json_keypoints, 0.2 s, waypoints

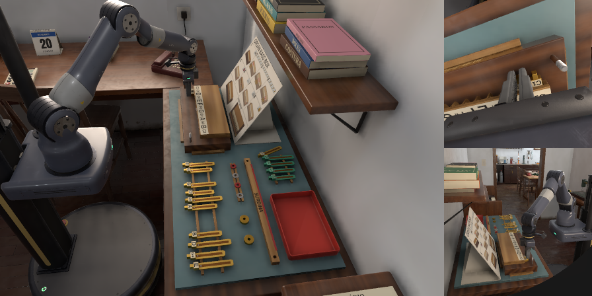R 479 399 67, 0 -1 -100, -1 100 -1, 7. Base. Camera 444 -788 830, 12 72 -68, 99 -13 4
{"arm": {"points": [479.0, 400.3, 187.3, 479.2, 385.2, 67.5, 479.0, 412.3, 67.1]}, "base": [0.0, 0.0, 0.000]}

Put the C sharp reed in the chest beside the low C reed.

{"arm": {"points": [480.0, 399.9, 187.4, 480.2, 377.2, 67.7, 479.9, 419.3, 67.1]}, "base": [0.0, 0.1, 0.000]}
